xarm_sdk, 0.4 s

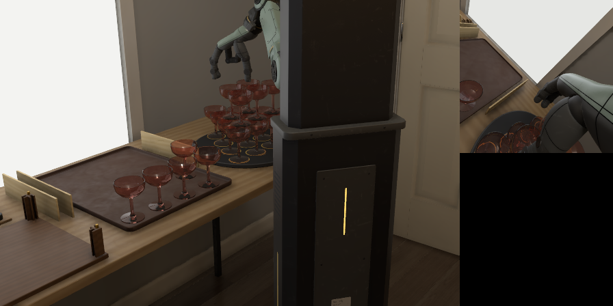R 591 72 1076, 1 0 -100, 66 75 1, 95, tips 19 -1 149, 30 113 150, 8 113 150, -13 48 79. Camera -1223 453 1509, 92 -19 -35, -21 -98 -3
arm.set_servo_cartesian([591.3, 71.8, 1075.8, 179.6, 0.2, 138.7])
arm.set_gripper_position(702)
arm.move_thumb(18.9, -0.9, 148.7)
arm.move_index(30.3, 113.2, 150.1)
arm.move_middle(8.5, 113.4, 149.9)
arm.move_ring(-13.3, 48.1, 79.5)

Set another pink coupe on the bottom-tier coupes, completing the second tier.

arm.set_servo_cartesian([547.3, 154.6, 1061.4, 179.7, 0.0, 122.5])
arm.set_gripper_position(704)
arm.move_thumb(19.0, -1.0, 148.8)
arm.move_index(30.2, 113.5, 150.1)
arm.move_middle(8.4, 113.3, 149.9)
arm.move_ring(-13.3, 48.1, 79.1)
